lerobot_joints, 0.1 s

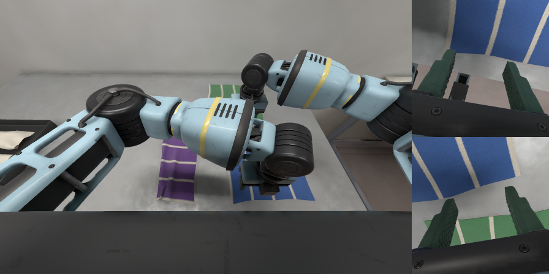R joints 110 29 -90 89 85 -87 -121, 544 -139 888, -1 0 -100, -1 100 0, 58. L joints 108 -11 -93 98 82 -90 110, 304 -139 888, 0 1 -100, 0 -100 -1, 58. Torso joints 414. Base. Head 0 55. Camera 182 0 1309, 57 0 -82, 0 -100 0
{"right_j1.pos": 109.9, "right_j2.pos": 29.2, "right_j3.pos": -89.9, "right_j4.pos": 88.8, "right_j5.pos": 85.2, "right_j6.pos": -87.4, "right_j7.pos": -121.0, "right_grip.pos": 53, "left_j1.pos": 108.1, "left_j2.pos": -11.0, "left_j3.pos": -92.7, "left_j4.pos": 98.4, "left_j5.pos": 82.4, "left_j6.pos": -90.4, "left_j7.pos": 109.7, "left_grip.pos": 53, "t1.pos": 413.8, "forward.pos": 0.0, "left.pos": 0.0, "turn_left.pos": 0.0, "pan.pos": -0.1, "tilt.pos": 55.0}

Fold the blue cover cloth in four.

{"right_j1.pos": 110.0, "right_j2.pos": 29.2, "right_j3.pos": -89.9, "right_j4.pos": 88.8, "right_j5.pos": 85.2, "right_j6.pos": -87.5, "right_j7.pos": -121.0, "right_grip.pos": 53, "left_j1.pos": 108.1, "left_j2.pos": -10.9, "left_j3.pos": -92.7, "left_j4.pos": 98.6, "left_j5.pos": 82.3, "left_j6.pos": -90.4, "left_j7.pos": 109.8, "left_grip.pos": 53, "t1.pos": 413.8, "forward.pos": 1.0, "left.pos": -29.7, "turn_left.pos": 0.1, "pan.pos": 0.0, "tilt.pos": 55.0}
